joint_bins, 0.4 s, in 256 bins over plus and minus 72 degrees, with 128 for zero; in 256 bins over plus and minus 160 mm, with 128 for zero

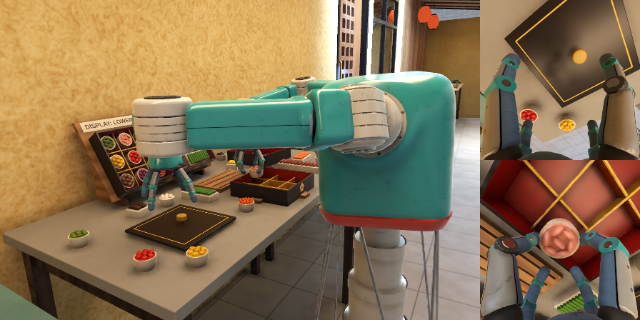R joints 79 62 -76 111 89 -82 -12, 439 -233 856, 1 -1 -100, 21 98 -1, 58, tips 0 -42 123, 39 0 123, 0 30 122, -30 0 121. L joints 84 48 -71 92 -89 89 -30, 503 178 893, 0 0 -100, 0 -100 0, 126, tips 0 73 123, 73 0 123, 0 -73 123, -73 0 123. Torso joints 372. Base. Camera 12 892 1188, 37 -90 -24, -93 -37 -4

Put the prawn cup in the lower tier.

128 128 128 128 128 128 128 121 128 123 129 136 128 130 128 135 129 121 128 129 128 128 128 128 128 128 128 255 128 128 128 128 128 128 128 128 128 128 128 128 128 128 128 128
